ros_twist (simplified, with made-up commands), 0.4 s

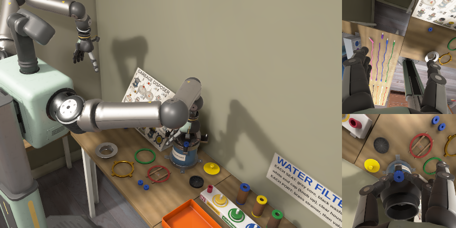R 503 -427 201, 0 4 -100, -57 82 3, 18, tips 0 -20 144, 23 86 142, 0 17 146, -23 78 145. L 477 236 348, 0 0 -100, 0 -100 0, 126, tips 0 76 145, 23 -74 147, 0 -74 147, -23 -74 147. Base. Camera -437 -1032 1201, 64 48 -60, 64 -76 7

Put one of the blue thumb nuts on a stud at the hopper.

right_twist: {linear: {x: 0.000, y: 0.000, z: 0.000}, angular: {x: 0.00, y: 0.00, z: 0.00}}
right_gripper: {position: 0.020}
right_thumb: {thumb_x: 0.000, thumb_y: -0.020, thumb_z: 0.006}
right_index: {index_x: 0.000, index_y: 0.000, index_z: 0.000}
right_middle: {middle_x: 0.000, middle_y: 0.028, middle_z: 0.008}
right_ring: {ring_x: 0.000, ring_y: 0.000, ring_z: 0.000}
left_twist: {linear: {x: 0.000, y: 0.000, z: 0.000}, angular: {x: 0.00, y: 0.00, z: 0.00}}
left_gripper: {position: 0.126}
left_thumb: {thumb_x: 0.000, thumb_y: 0.000, thumb_z: 0.000}
left_index: {index_x: 0.000, index_y: 0.000, index_z: 0.000}
left_middle: {middle_x: 0.000, middle_y: 0.000, middle_z: 0.000}
left_ring: {ring_x: 0.000, ring_y: 0.000, ring_z: 0.000}
cmd_vel: {linear: {x: 0.000, y: 0.000}, angular: {z: 0.000}}
